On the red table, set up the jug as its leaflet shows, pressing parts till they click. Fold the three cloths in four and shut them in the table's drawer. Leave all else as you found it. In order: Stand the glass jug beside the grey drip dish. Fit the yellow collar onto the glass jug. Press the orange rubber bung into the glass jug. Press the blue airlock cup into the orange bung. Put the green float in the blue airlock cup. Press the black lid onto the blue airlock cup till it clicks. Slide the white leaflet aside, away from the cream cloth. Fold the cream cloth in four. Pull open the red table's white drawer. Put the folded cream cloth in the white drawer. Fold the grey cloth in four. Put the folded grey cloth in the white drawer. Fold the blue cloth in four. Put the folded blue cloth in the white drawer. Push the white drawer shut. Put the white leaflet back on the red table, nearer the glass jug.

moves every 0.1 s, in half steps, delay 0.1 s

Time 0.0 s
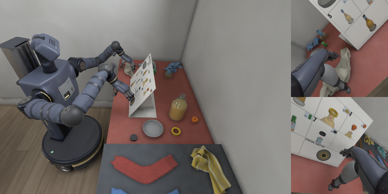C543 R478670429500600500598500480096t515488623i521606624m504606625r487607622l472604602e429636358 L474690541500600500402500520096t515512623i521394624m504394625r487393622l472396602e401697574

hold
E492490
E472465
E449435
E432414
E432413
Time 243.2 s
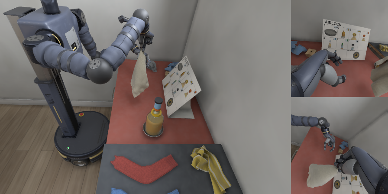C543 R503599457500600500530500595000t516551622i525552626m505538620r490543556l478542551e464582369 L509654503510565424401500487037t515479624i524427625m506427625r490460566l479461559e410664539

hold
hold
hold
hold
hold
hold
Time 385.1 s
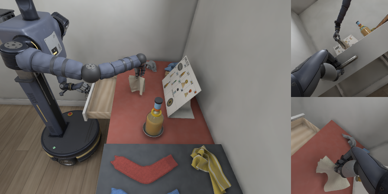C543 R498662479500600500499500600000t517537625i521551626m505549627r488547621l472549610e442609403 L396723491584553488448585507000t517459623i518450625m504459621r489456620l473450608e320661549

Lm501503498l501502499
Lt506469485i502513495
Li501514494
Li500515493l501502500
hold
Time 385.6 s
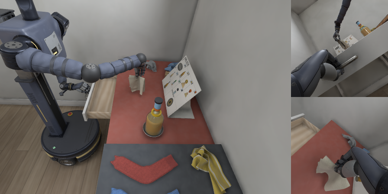C543 R498662479500600500499500600000t517537625i521551626m505549627r488547621l472549610e442609403 L396723491584553488448585507000t517459623i520449625m504459622r489456620l472450608e320661549

Li497516492
Lt504469484i495517492m501503498l501503499
hold
Li496516492
Li498515493
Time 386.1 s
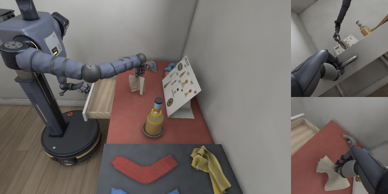C543 R498662479500600500499500600000t517537625i521551626m505549627r488547621l472549610e442609403 L396723491584553488448585507000t517459624i522450625m504459621r489456620l472451608e320661549

Ll503503499
Li499514494
Lt505469484i502512495
Ll502503499
Li503513495
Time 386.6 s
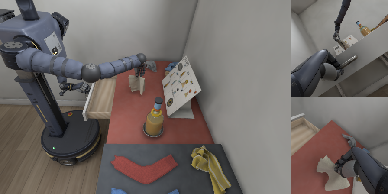C543 R498662479500600500499500600000t517537625i521551626m505549627r488547621l472549610e442609403 L396723491584553488448585507000t516459624i517449625m504459621r489456620l472451609e320661549

Li501514494
Lt504470485
Li500515493
R498500499 Li502514494
R493500504 Li503513495
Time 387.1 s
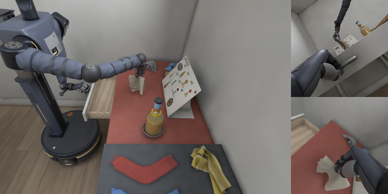C543 R498662479500600500499500600000t517537625i521551626m505549627r488547621l472549610e442609403 L396723491584553488448585507000t516459624i517449625m504459621r489456620l472451609e320661549

R487500509501500498500
R482500511 Lt503470485i497515493
R479498513
R479498513 Li496516493m501503498l502503499
R479500513 Lt502469484i492516492l502503499
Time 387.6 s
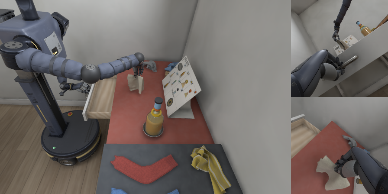C543 R494662482501600500499500600000t517537625i521551626m505549627r488547621l472549610e442609401 L397722491584552488448585507000t518460624i527451625m504460621r489456620l473452608e320661549

R477500514 Li495515492
R474498517 Li499514494m500501500l504503498
R473498519e502492499 Li499513494
R473498519500498500500 Li501512494l503503499
R473498519 Li503513495l502502499
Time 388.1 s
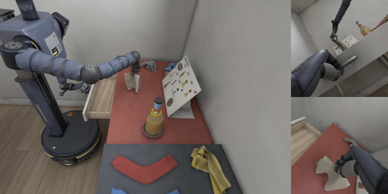C543 R488663486501600500499500600000t517537625i521551626m505549627r488547621l472549610e442609400 L396723491584552488448585507000t515460624i517450625m504459621r489456620l473452608e320661549

R471498520
R469498520 Li500514494l502503499
R468498522 Li497515493
R468498522 Li496515492l502503499
R468496524
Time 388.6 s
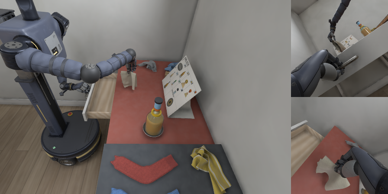C543 R481662492501600500499500600000t517537625i521551626m505549627r488547621l472549610e442608401 L397722491584552488448585507000t517460624i525451625m504460621r489456620l473452609e320661549

R466496523 Ll503503498
R466496523 Li497513494l503503498
R463496524e502488507
R463494526
R463492526 Ll502502499
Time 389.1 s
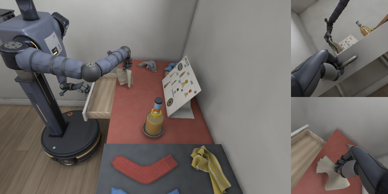C543 R472662498501600500499500600000t517537625i521551626m505549627r488547621l472549610e442607402 L396723491584552488448585507000t516459623i522450625m504460621r489456620l473452608e320661549

R463494526500498500500
R463494526
R463492526
R461492526
R461492526
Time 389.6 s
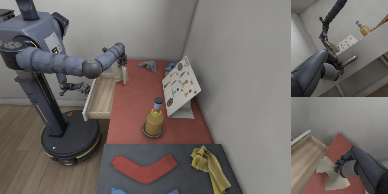C543 R462660506501600500498500600000t517537625i521551626m505549627r488547621l472549610e443605406 L396723491584552488448585507000t516459623i521450625m504460621r489456620l473452609e320661549

R462494528e500488519 Li498513494
R462494528e501486523
R462496528e501490525
R462498528e499496523 Li501512495l502503499
R462498528e499498525 Ll501503499
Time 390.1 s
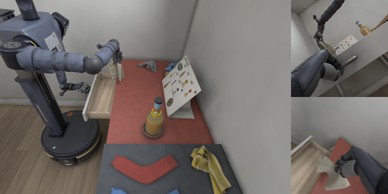C543 R452659514501600500498500600000t517537625i521551626m505549627r488547621l472549610e443602411 L396723491584552488448585507000t515459623i518450625m504459622r489456620l473452609e320661549

R464500529e497508522
R466504529500498500500e495526524 Li501513495
R466506527e494534527
R470508529e492534527
R470512529e492526527 Li500514494
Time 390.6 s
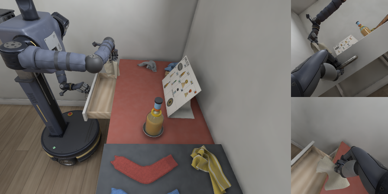C543 R443660522501600500497500600000t517537625i521551626m505549627r488547621l472549610e442606418 L396723491584552488448585507000t516459623i520450625m504460622r489456620l472452609e320661549

R472514529
R472518529
R475520528e490524526
R477522526e486538525
R480524525e485532527
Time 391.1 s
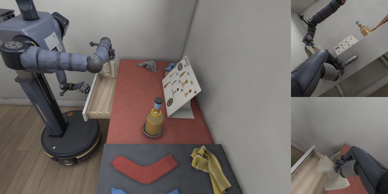C543 R435664530501600500497500600000t517537625i521551626m505549627r488547621l472549610e440612426 L397723491584552488448585507000t516459623i522450625m504460621r489456620l472452609e320661549

R481528521
R483530520 Ll502503498
R486530519e486528519 Lt503469485
R489528515e481542515
R492530512 Ll502503499
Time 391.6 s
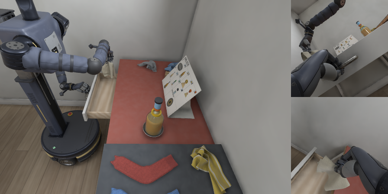C543 R431672536500600500497500600000t517537625i521551626m505549627r488547621l472549610e436619433 L397723491584552488448585507000t516459624i522450625m504460621r489456620l473452608e320661549

R493530508502498499500
R496530507 Lt503469484
R499530504500500500500e488526507
R499528502e482536505
R498528501e484532504
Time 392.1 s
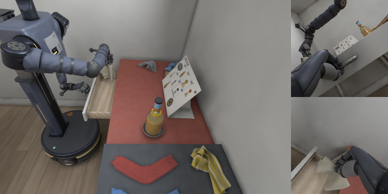C543 R430681539501600500496500600000t517537625i521551626m505549627r488547621l472549610e432627435 L397723491584552488448585507000t516459624i522450625m504460621r489456620l473452609e320661549

R498526499
R500526500 Ll503503498
R502524501
R501522498
R499518498
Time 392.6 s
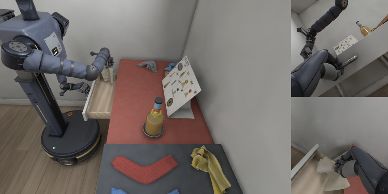C543 R430688539500600500496500600000t517537625i521551626m505549627r488547621l472549610e429633436 L397723491584552488448585507000t516459624i522450625m504460621r489456620l473452608e320661549

R501512498
hold
hold
hold
hold
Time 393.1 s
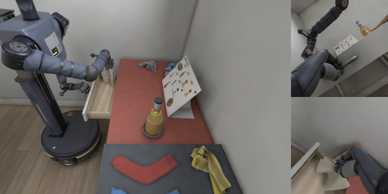C543 R430691539500600500496500600000t517537625i521551626m505549627r488547621l472549610e428634436 L397723491584552488448585507000t516459624i522450625m504460621r489456620l473452608e320661549

hold
hold
hold
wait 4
R499502496502498501500
R499504491504498501500
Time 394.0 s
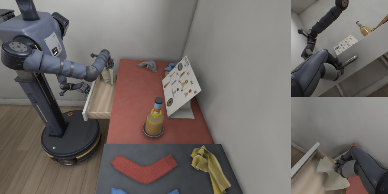C543 R430691539501600500496500600000t517537625i521551626m505549627r488547621l472549610e428634436 L397723491584552488448585507000t516459624i522450625m504460621r489456620l473452608e320661549

R498506487504500501500 Li498514493
R498508487504500501500
R500510487504500501500
R498510487504500499500
R499510483506500500500 Li494513494
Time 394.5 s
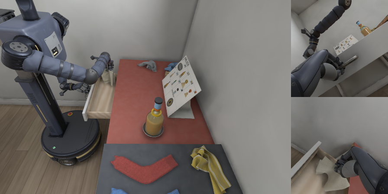C543 R430693536500600504495496600000t517537625i521551626m505549627r488547621l472549610e428637432 L397723491584552488448585507000t517459624i526451624m504460621r489456620l474453608e320661549

R499510483506500500500 Lt503469484l503503499
R499512483506500500500
R499514483506500502500 Li499513494l503503498
R500512481506500500500 Ll502503498
R500512481506500500500
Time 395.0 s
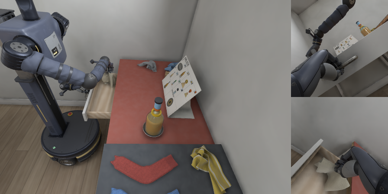C543 R430697532499600510496490599000t517537625i521551626m505549627r488547621l472549610e428640426 L397723491584552488448585507000t516459624i523451625m504460622r489456620l474452608e320661549

R500514479506500500500 Li495513494l502502499
R498514479508500500500e489522474 Li495514494
R500514479508500500500e484528472 Li497513494
R500514479506500500500e484528472 Li503512495l502502499
R500514479506500500500 Ll501502499
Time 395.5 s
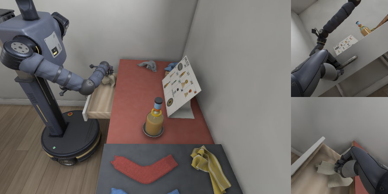C543 R431701527499599516496484599000t517537625i521551626m505549627r488547621l472549610e426645418 L396723491584552488448585507000t515459624i517450625m504460622r489456620l473452608e320661549

R500514479508500500500
R500516479508500500500 Li500513494
R501516477508500500500 Ll501503499
R500516479508500500500
R500516479508500500500
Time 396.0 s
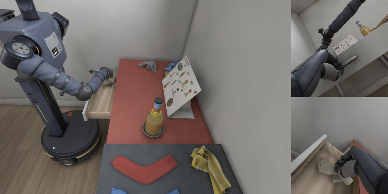C543 R431705522499597523496477597000t517537625i521551626m505549627r488547621l472549610e423650411 L396723491584552488448585507000t516459624i521450625m504460622r489456620l472452608e320661549

R498516479508500500500 Ll502503499
R500516479506500500500
R500518481506500500500
R500518481508500502500
R500518481508500502500 Lt503469484
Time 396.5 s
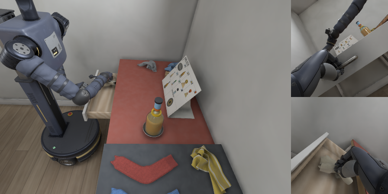C543 R431710517499595530496470595000t517537625i521551626m505549627r488547621l472549610e421652404 L396723491584552488448585507000t516459624i521450625m504460622r489456620l473452609e320661549

R500518479508500500500
R500518481506500500500
R499516483506500500500
R499516483506500500500
R501516484506500500500
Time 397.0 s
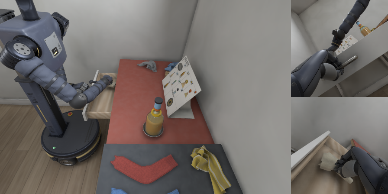C543 R431714512498593536496464593000t517537625i521551626m505549627r488547621l472549610e418654399 L396723491584552488448585507000t516459624i521450625m504460622r489456620l473452609e320661549

R501516484506500500500
R498514485508500500500e481514488
R498514485506500500500
R500514485506500500500 Li499512495
R500514487506500500500
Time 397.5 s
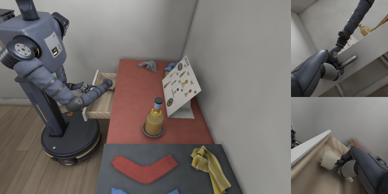C543 R431719508498591542496458591000t517537625i521551626m505549627r488547621l472549610e413658396 L396723491584552488448585507000t516459624i521450625m504460622r489456620l472452609e320661549

R500512487506500500500 Ll502503498
R500512487 Li496513494
R499512489504500501500 Lt503469484l502503498
R499508491504500499500
R498508493504500499500 Li503512495l502503499
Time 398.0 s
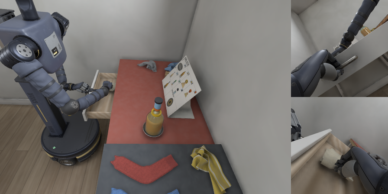C543 R431722506498589546496454589000t517537625i521551626m505549627r488547621l472549610e407663395 L396723491584552488448585507000t515459623i517450625m504460622r489456620l472452608e320661549

R499504496
hold
L496494499i498512495
hold
Rt500518494 Li497513494l502503499
Rt499512496i499497498m499499498r499505501l499505500
R499500498t499499498i500510501m499511499r499512501l499512501
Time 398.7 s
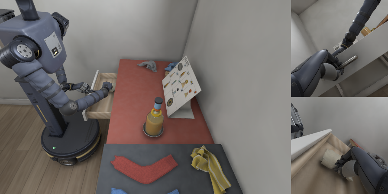C543 R431723505498588547496453588000t517537625i521551626m505549627r488547621l472549610e404664394 L396723491584552488448585507000t516459624i522450625m504460622r489456620l472452609e320661549

Rt498490500i500515500m500517499r500515501l500521501 Ll503503498
R499498496t499486500i500517500m500516499r500516500l501515500
Rt499490501i500509499m500509500r501509499l501507499
R501500498498500499500t500496500r500505499l501502499
R499500498i500499500
